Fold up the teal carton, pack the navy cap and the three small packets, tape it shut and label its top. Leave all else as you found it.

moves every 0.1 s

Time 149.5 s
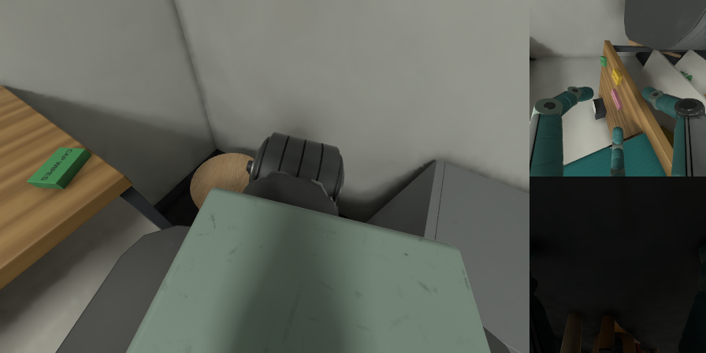C555 R508760346491598516400492495142t500391627i595555629m404555629e514635317 L410537200502542591549578462079t500548647i541477646m459476647e442545095 E425554

R508499496m500500499e510499502
R508499497e510499502
R508499498e510499502
R507499498
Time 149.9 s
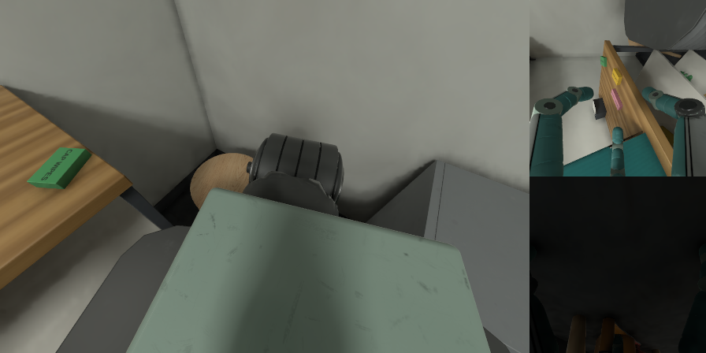C555 R511760345491598516400492495142t500391627i595555629m407554631e517634318 L410537200502542591549578462079t500548647i541477646m459476647e442545095 E425554

R506499497499500500500m496501497
R507499497
R507500496499500499500m496502497
R507500496m497501498
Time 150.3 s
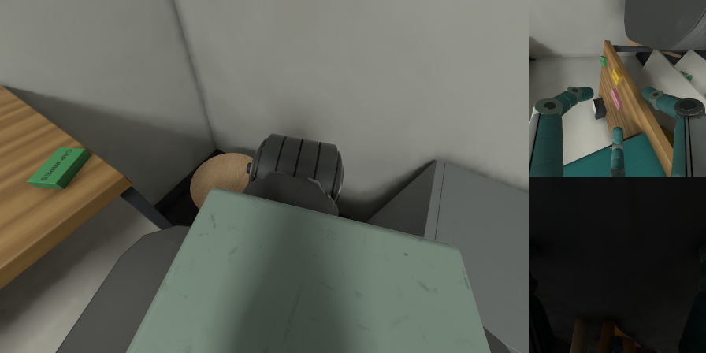C555 R513760344491599515400492495142t500391627i595555629m403556627e519634318 L410537200502542591549578462079t500548647i541477646m459476647e442545095 E425554

R507500496499501499500
R507500496
R507499496498500500500m500499500
R507499496m501499500
